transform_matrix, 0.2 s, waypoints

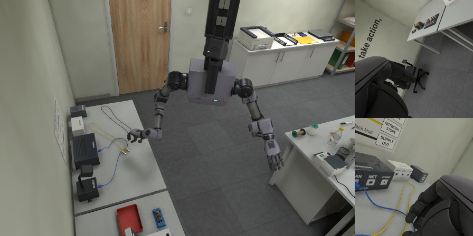R 102 -535 131, -2 -41 -91, -51 -78 36, 12, tips 15 34 124, 22 60 125, 5 61 125, -11 40 66, -27 37 59. L 416 401 427, 14 41 -90, -99 3 -14, 96, tips 15 12 123, 26 -105 124, 5 -106 125, -16 -106 122, -40 -102 103. Base. Camera 1417 -109 1535, -76 -5 -65, -11 99 6
right matrix: 0.857 -0.514 -0.021 0.102 -0.477 -0.779 -0.407 -0.535 0.193 0.359 -0.913 0.131; gripper: 0.012; thumb: 0.015 0.034 0.124; index: 0.022 0.060 0.125; middle: 0.005 0.061 0.125; ring: -0.011 0.040 0.066; little: -0.027 0.037 0.059
left matrix: 0.024 -0.990 0.140 0.416 -0.914 0.035 0.405 0.401 -0.406 -0.138 -0.903 0.427; gripper: 0.096; thumb: 0.015 0.012 0.123; index: 0.026 -0.105 0.124; middle: 0.005 -0.106 0.125; ring: -0.016 -0.106 0.122; little: -0.040 -0.102 0.103
base: 0.000 0.000 0.000

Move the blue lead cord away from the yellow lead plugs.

right matrix: 0.856 -0.517 -0.015 0.099 -0.478 -0.779 -0.405 -0.542 0.197 0.354 -0.914 0.113; thumb: 0.015 0.033 0.124; index: 0.021 0.061 0.125; ring: -0.011 0.040 0.067; little: -0.027 0.037 0.060
left matrix: 0.027 -0.990 0.139 0.416 -0.917 0.031 0.398 0.402 -0.398 -0.138 -0.907 0.427
base: -0.001 0.000 0.001
